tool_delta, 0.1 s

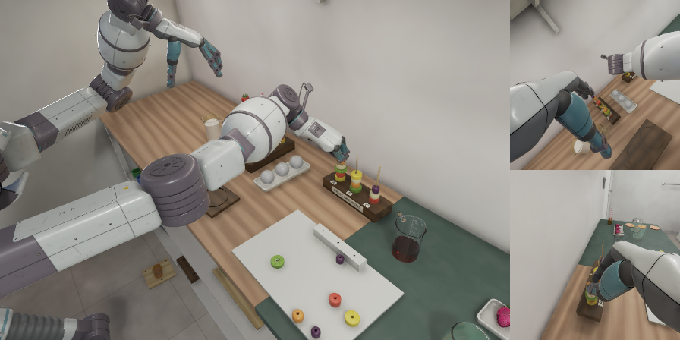R 197 621 860, 41 87 26, 54 -1 -84, 0, tips 27 48 153, 25 70 154, 8 55 83. L -217 356 954, 0 100 0, -95 0 -32, 119, tips 21 14 152, 30 -130 154, 6 -130 154. Base. Camera 756, -7 60 80, 99 11 0

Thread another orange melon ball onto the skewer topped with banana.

R490499523500498500500t495510496i502489496m500500498 L500501500 B500500500
